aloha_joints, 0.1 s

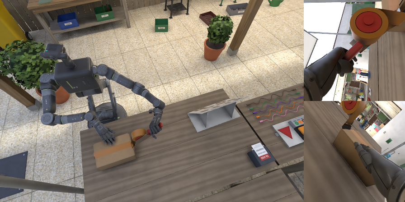R joints 77 4 -88 91 27 -63 65, 504 171 65, 22 14 -97, 82 51 26, 30, tips 56 104 74, 27 143 98, 4 154 101, -18 145 98, -40 125 83. L joints 50 52 -3 60 98 -51 -102, 656 552 229, 84 19 -50, -44 79 -44, 0, tips 21 -70 84, 22 -71 126, 5 -33 76, -8 -27 72, -17 -27 80. Torso joints 249. Base. Camera 1033 483 1281, -53 7 -84, 20 98 -5
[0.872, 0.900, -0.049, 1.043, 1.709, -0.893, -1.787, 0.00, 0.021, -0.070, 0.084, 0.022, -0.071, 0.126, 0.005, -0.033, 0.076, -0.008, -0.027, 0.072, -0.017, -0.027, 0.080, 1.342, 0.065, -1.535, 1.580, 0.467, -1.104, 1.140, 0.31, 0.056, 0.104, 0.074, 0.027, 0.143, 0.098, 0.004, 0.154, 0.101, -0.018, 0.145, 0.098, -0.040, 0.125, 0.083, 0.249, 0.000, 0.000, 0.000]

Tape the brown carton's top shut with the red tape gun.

[0.888, 0.895, -0.033, 0.985, 1.729, -0.914, -1.846, 0.00, 0.022, -0.081, 0.067, 0.022, -0.059, 0.124, 0.005, -0.031, 0.069, -0.008, -0.027, 0.071, -0.015, -0.027, 0.079, 1.344, 0.056, -1.539, 1.557, 0.518, -1.109, 1.116, 0.15, 0.056, 0.104, 0.074, 0.026, 0.138, 0.103, 0.005, 0.140, 0.115, -0.017, 0.142, 0.101, -0.041, 0.125, 0.084, 0.249, 0.000, 0.000, 0.000]
